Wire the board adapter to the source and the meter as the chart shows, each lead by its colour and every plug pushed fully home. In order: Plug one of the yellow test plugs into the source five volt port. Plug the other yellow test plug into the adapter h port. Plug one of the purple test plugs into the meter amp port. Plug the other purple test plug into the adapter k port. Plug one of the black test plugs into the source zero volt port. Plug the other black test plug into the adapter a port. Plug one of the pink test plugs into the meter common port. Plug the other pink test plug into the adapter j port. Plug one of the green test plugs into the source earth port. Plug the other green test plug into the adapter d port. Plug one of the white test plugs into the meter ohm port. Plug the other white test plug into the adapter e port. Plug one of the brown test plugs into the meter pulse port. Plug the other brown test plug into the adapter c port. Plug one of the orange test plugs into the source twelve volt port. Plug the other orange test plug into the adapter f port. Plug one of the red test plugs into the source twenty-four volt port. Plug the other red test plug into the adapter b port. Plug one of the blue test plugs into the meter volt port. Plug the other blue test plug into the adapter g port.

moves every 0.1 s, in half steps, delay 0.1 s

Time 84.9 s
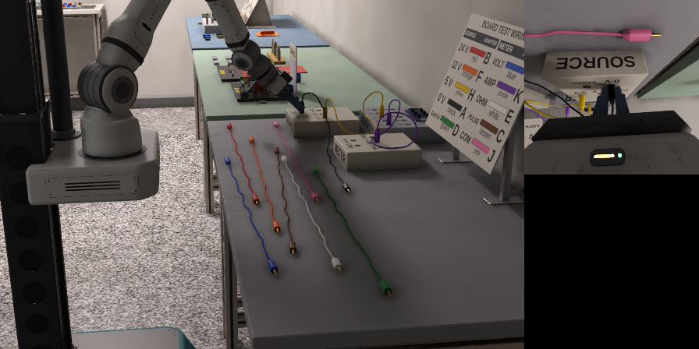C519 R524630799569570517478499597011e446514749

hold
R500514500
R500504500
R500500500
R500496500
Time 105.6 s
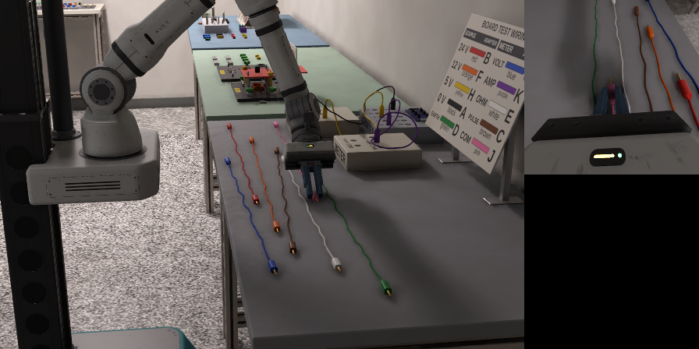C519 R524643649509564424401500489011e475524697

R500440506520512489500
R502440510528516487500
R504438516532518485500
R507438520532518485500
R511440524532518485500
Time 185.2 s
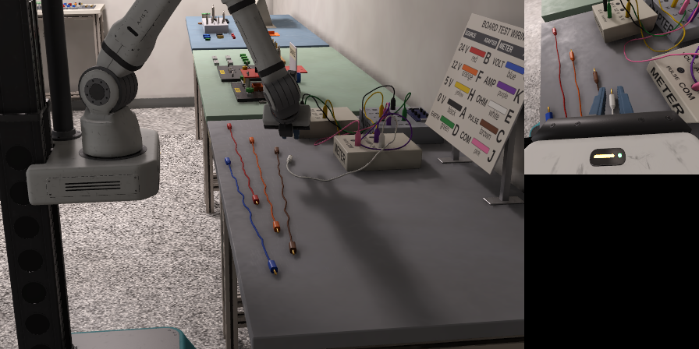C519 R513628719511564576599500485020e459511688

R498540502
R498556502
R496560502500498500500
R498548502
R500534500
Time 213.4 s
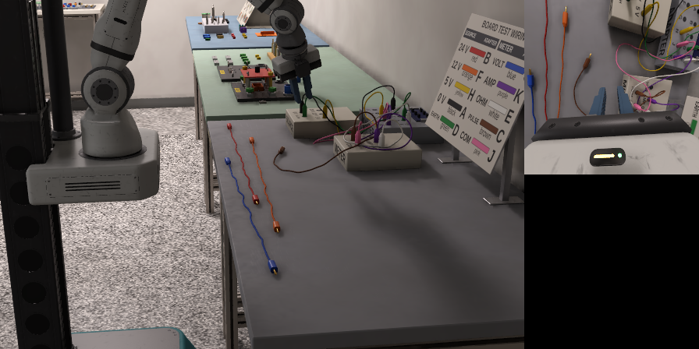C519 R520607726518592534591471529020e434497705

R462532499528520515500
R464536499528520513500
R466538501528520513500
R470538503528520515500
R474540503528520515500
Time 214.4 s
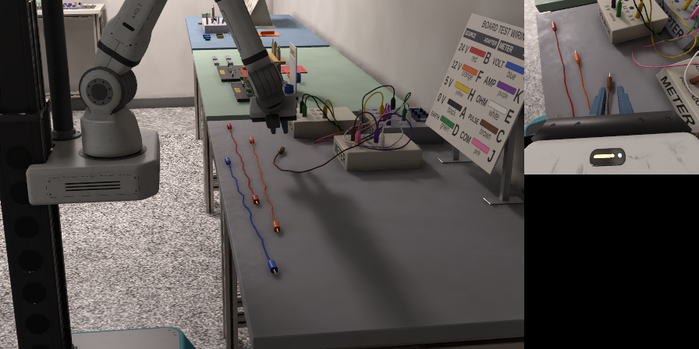C519 R506628728516569571598495482020e451505695

R500538508510508506500
R500524506504502502500
hold
R500500500500500500500
R500498500
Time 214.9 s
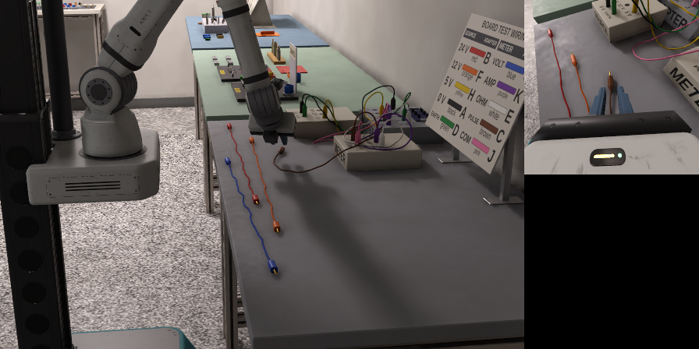C519 R506635729518564575597500477020e460511692

R500500502
R502504516
R505510532
R507518542500498500500
R505524542
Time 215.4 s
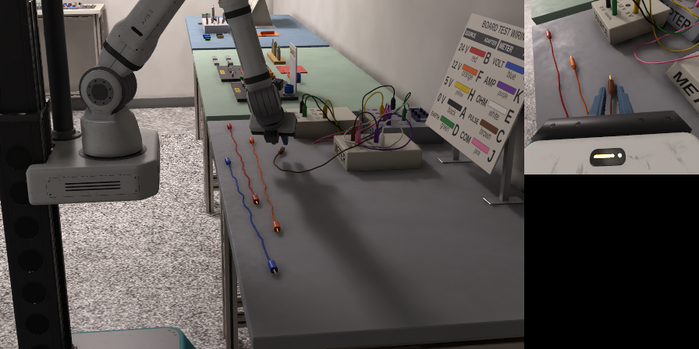C519 R506636734518564575597500477020e461512694

R505528530500498500500
R500526516
R490516506
R482506505
R486504502
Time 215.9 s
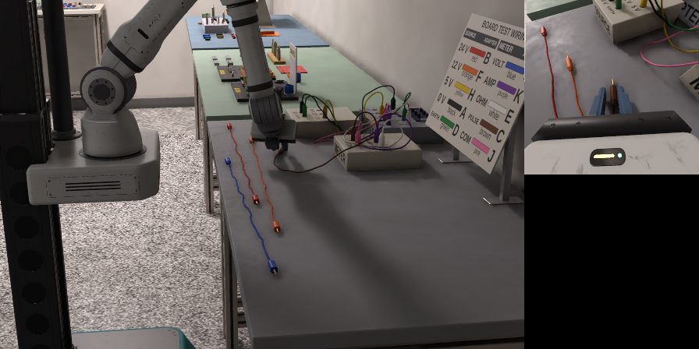C519 R506642740517564575598500478020e467516698

R494506500
R500506500
R500504500
R500504500
hold
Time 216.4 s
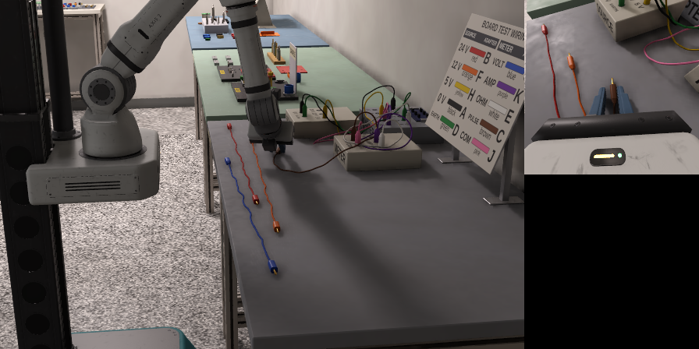C519 R505643740517564575598500478020e468516698

hold
hold
R500498500500500500480
hold
hold
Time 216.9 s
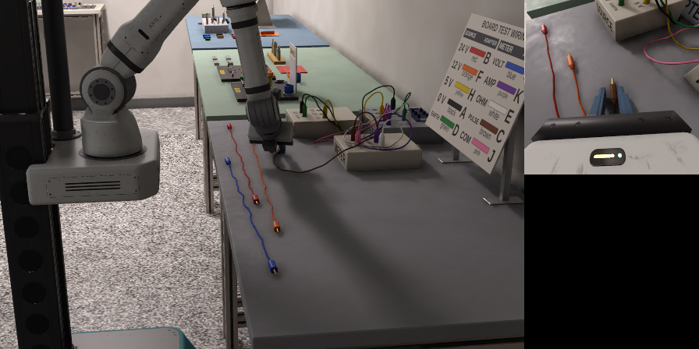C519 R505643740517564575598500478019e468517698

hold
hold
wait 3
R500476500496496498500
R500452500490492494500
R504434502482486489500
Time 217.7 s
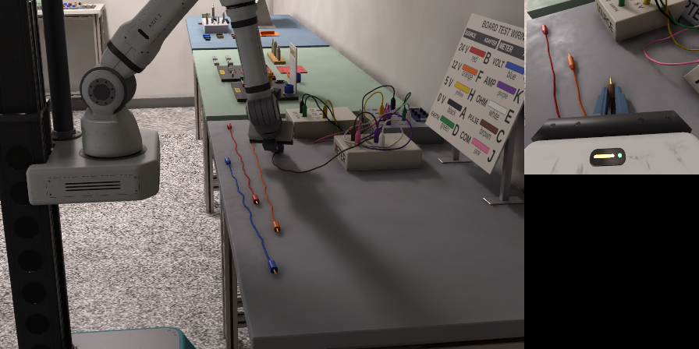C519 R505642740516565575598500479011e466515698

R510428504478480485500
R520428509473478483500
R528432513473478483500
R536436517474478485500
R543440521474478485500
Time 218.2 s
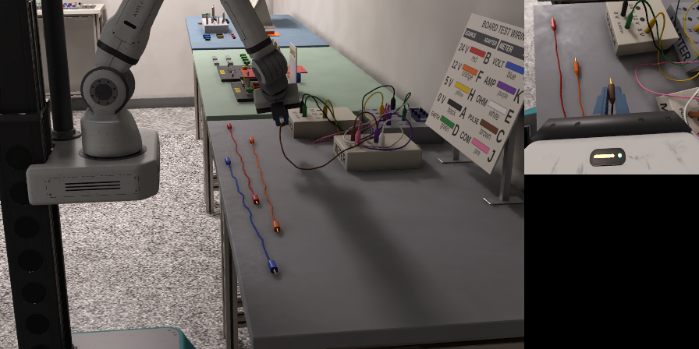C519 R509624742514577562599483498011e447502704

R549446525473478483500
R553452527473478483500
R557458528475478483500
R559464530475478483500
R561468532473478483500
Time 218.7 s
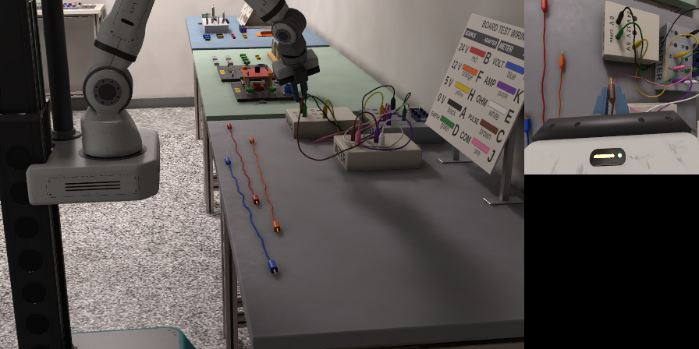C519 R522610748516588545593471524011e441500710

R565470534473478483500
R567474534473478483500
R567478534473478483500
R567480536473478483500
R567482536473478483500
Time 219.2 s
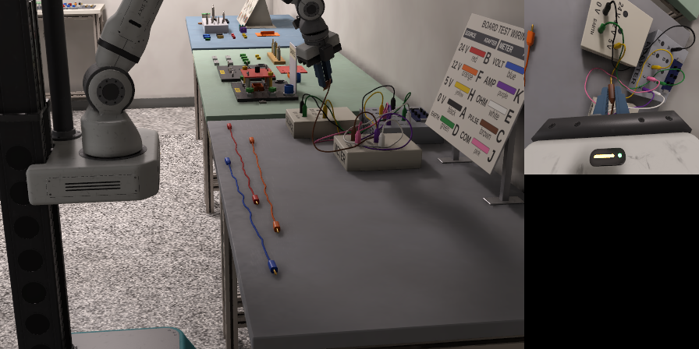C519 R539602757522594526580467550011e447504717

R569484534473478483500
R569486536473478483500
R569488536475478483500
R569490536473478483500
R571492536473478481500
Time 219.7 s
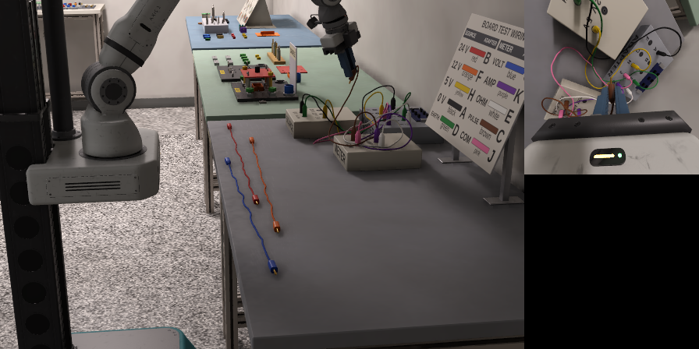C519 R557598767533594509563471572011e458512727

R571494538473478481500
R569500538473478483500
R569506536473478483500
R569514536473478483500
R567522536473478483500
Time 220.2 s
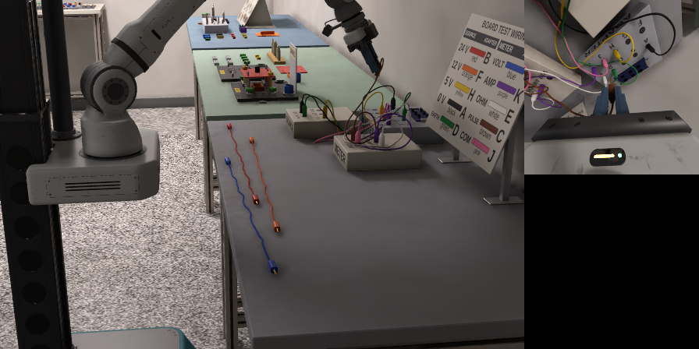C519 R576598777547588495542482589011e468525737

R561536532475478481500
R553550527475478483500
R539568519482484487500
R526582515490490492500
R516576510496494496500
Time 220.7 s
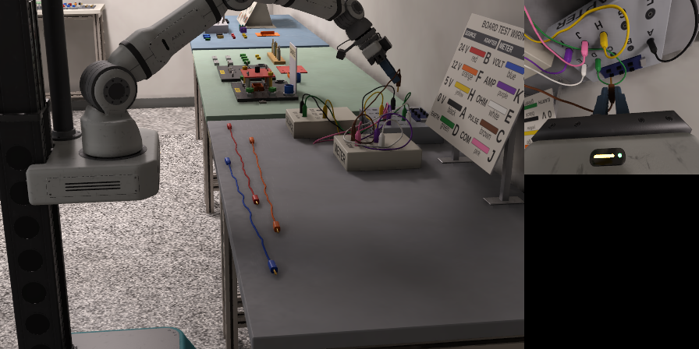C519 R591609785561578487523498597011e478541747

R510556506
R504530502
hold
R498500500
hold
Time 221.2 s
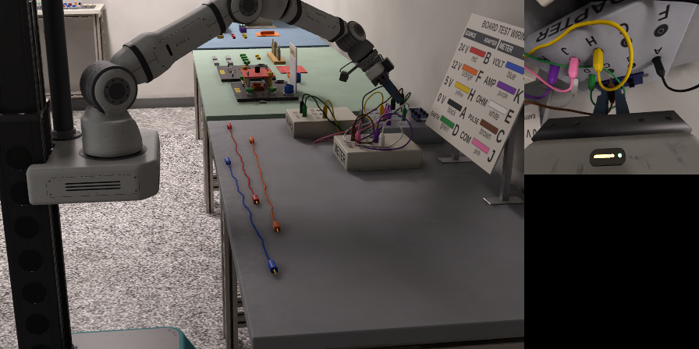C519 R594622786563577487520500598011e481548749

hold
R498506500
R496512500
R496514502
R498512500
R500512500
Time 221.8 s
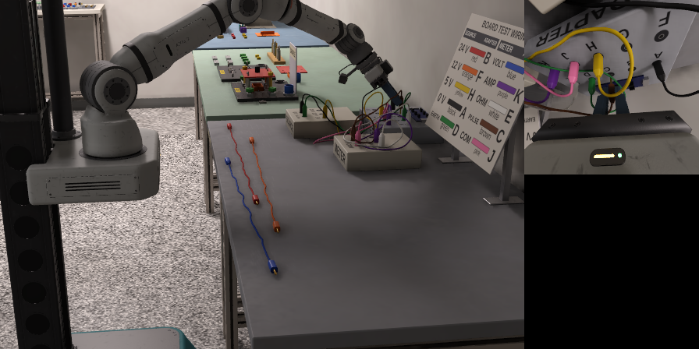C519 R593624787563577487521500598011e481549749

R500510498
R500510500
R500508500
hold
R500504500
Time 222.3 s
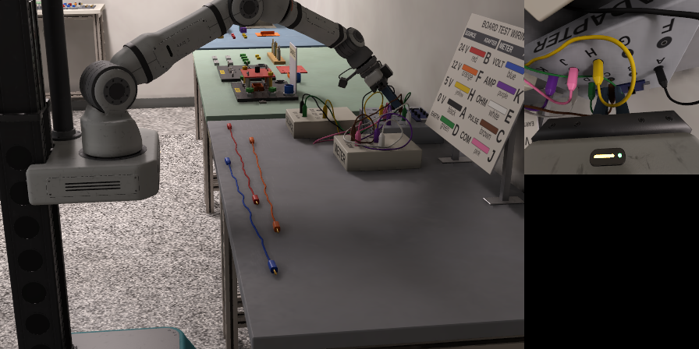C519 R593626787563577487521500598011e481550749

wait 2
R500496500
R500488500
R500484500
R500484498
R502488488
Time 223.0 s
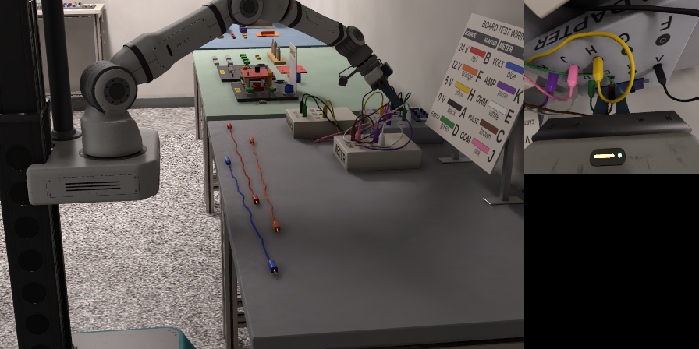C519 R593625787563577487520500598011e481549749

R503490478
R503494476
R503500482
R502506490
R500510498
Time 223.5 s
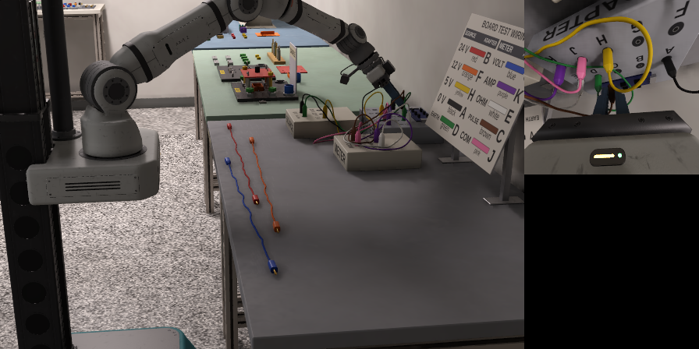C519 R594623782563577487520500598011e481547747

R497508518
R491504538
R489500548
R491498544
R496498516
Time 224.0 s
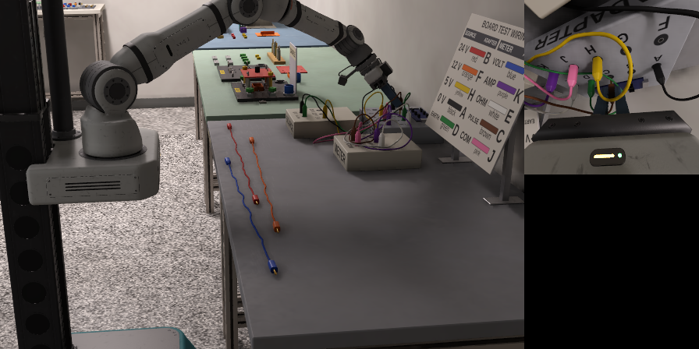C519 R593625788563577487521500598011e481550750

R502498488
R505496474
R505498478
R502498488
hold
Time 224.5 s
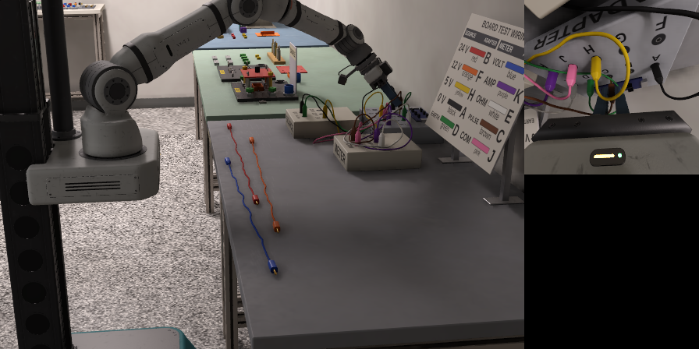C519 R593624787563577487520500598011e481549749

hold
hold
R500504500
R500506500
R500508500
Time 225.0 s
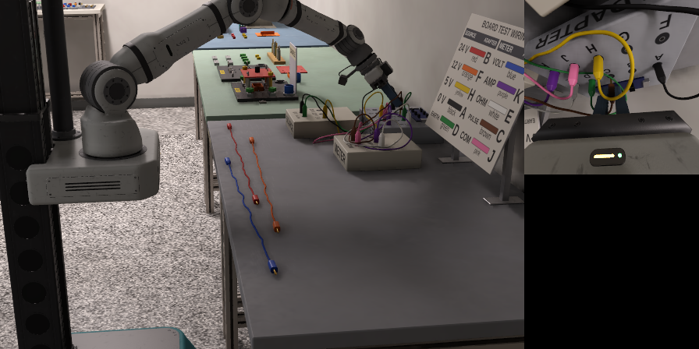C519 R593625787563577487521500598011e481549749

R500508500
R498508500
R498508500
hold
hold
